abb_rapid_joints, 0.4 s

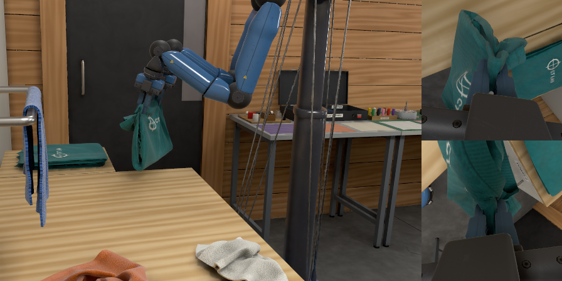R joints -33 15 106 -11 -107 -57, 501 4 1077, 30 -3 -95, 95 -8 30, 14. L joints -2 8 115 1 -106 88, 520 195 1077, 29 -2 -96, 95 -8 29, 12. Torso joints 836. Base. Camera 179 1922 1384, 5 -97 -23, -100 -6 4
T_ROB_R: MoveAbsJ [-32.7,14.9,105.9,-11.1,-106.5,-57.2], vmax, fine, tool0;
T_ROB_R: g_MoveTo 13.9;
T_ROB_L: MoveAbsJ [-2.0,8.4,114.9,0.8,-106.3,87.8], vmax, fine, tool0;
T_ROB_L: g_MoveTo 11.8;
Set_torso [836.1];
Set_base [0.0,0.0,0.0];

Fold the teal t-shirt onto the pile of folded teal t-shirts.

T_ROB_R: MoveAbsJ [-33.1,15.3,105.3,-11.4,-106.5,-57.2], vmax, fine, tool0;
T_ROB_R: g_MoveTo 7.9;
T_ROB_L: MoveAbsJ [-1.4,8.5,114.7,1.2,-106.1,87.6], vmax, fine, tool0;
T_ROB_L: g_MoveTo 7.4;
Set_base [-3.2,-37.0,2.5];
